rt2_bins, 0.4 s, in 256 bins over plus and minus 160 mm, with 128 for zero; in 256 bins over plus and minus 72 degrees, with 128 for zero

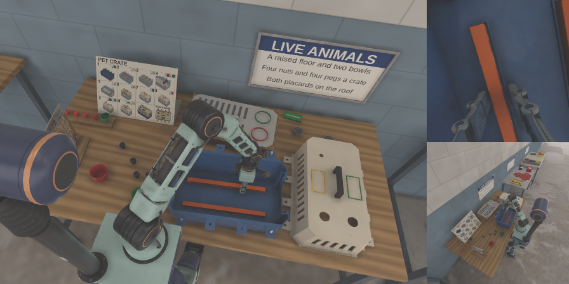R 398 -313 30, 1 -1 -100, -100 -5 -1, 35. Base. Camera -221 -220 1192, 58 6 -81, 17 -98 5

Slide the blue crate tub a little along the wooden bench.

0 120 157 163 128 128 128 188 128 128 128
